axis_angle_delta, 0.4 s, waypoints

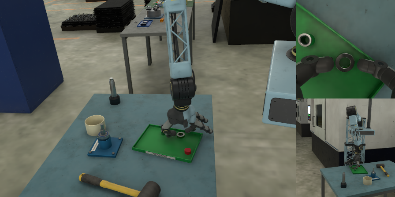R 497 -149 870, 14 -26 -96, -82 -56 4, 38, tips 0 -32 158, 30 125 157, 0 30 160, -30 124 157. Camera 170 774 1591, 40 -78 -48, -91 -41 -9

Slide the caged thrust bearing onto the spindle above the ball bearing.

position: 0.0 0.1 -0.4; rotation: 0.89 0.10 0.45 0.1; gripper: 3.8; thumb: 0.0 0.1 0.0; index: 0.0 0.0 0.0; middle: 0.0 -0.1 0.0; ring: 0.0 0.0 0.0
